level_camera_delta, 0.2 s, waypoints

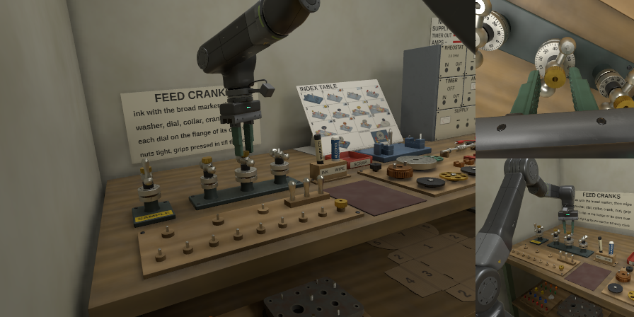R 4 149 743, 0 100 0, -62 0 -78, 33. Camera 1129, -2 22 97, 100 8 0

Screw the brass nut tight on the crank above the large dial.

R500500500500498500506
